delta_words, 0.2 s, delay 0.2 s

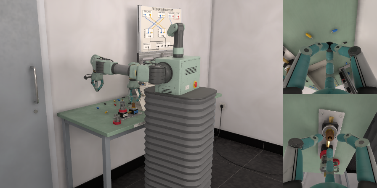R -61 515 1971, 0 100 0, 40 0 -92, 40, tips 0 -28 147, 24 14 147, -24 14 146. L -340 443 2025, -8 95 32, -86 -22 45, 7, tips 0 10 145, 10 -6 146, -10 -6 146. Base. Camera 632, 0 23 97, 100 0 0

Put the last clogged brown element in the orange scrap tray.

R down 29 tipaway 0t500501500i500500500m500500500 L right 0 open 20t500476484i466516472m534516472 B500500500
